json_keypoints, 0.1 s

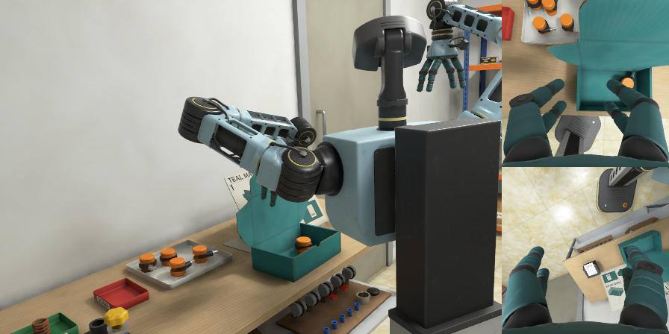R 284 -381 540, 0 0 -100, 0 100 0, 112, tips 19 -66 131, 19 66 131, -19 66 131, -19 -66 131. L 412 130 254, 42 20 -89, 44 -90 1, 59, tips 19 38 131, 19 -37 131, -19 -37 131, -19 37 131. Base. Camera -727 651 607, 91 -36 -20, -38 -92 -7
{"right": {"points": [284.1, -381.2, 659.8, 283.9, -446.7, 539.6, 283.8, -315.0, 540.0], "thumb": [18.6, -65.8, 131.2], "index": [18.6, 65.7, 131.2], "middle": [-18.6, 65.7, 131.2], "ring": [-18.6, -65.7, 131.2]}, "left": {"points": [362.0, 106.1, 360.7, 429.8, 94.7, 254.8, 394.9, 165.1, 254.1], "thumb": [18.6, 37.5, 131.1], "index": [18.6, -37.3, 131.0], "middle": [-18.6, -37.4, 131.2], "ring": [-18.6, 37.3, 131.0]}, "base": [0.0, 0.0, 0.000]}

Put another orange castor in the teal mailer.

{"right": {"points": [284.0, -380.6, 659.9, 284.0, -446.3, 539.9, 283.8, -314.6, 540.0]}, "left": {"points": [356.2, 163.3, 394.1, 415.3, 162.5, 282.5, 368.7, 225.8, 285.1], "thumb": [18.6, 37.7, 131.1], "index": [18.6, -37.5, 131.0], "middle": [-18.6, -36.8, 131.3], "ring": [-18.6, 37.7, 131.0]}, "base": [0.1, 0.0, 0.000]}
